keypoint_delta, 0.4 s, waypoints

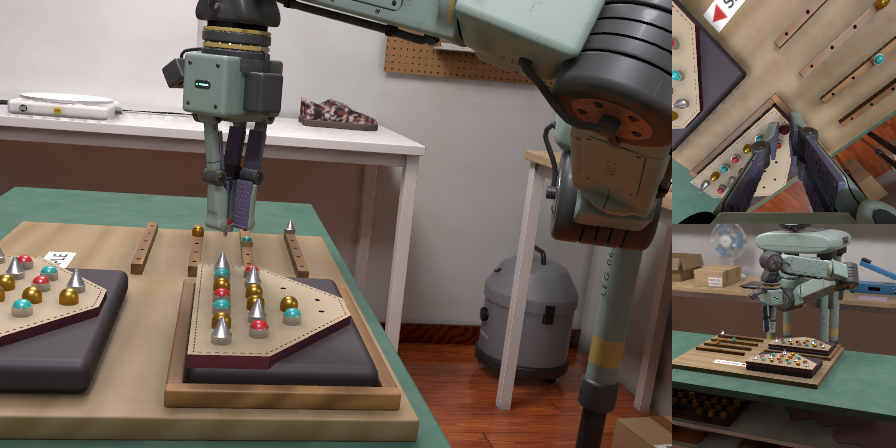R -95 150 711, -1 100 0, 56 0 83, 13. Camera 258, 2 21 98, 100 -9 0

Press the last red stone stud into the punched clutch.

R549501434509500511495500490
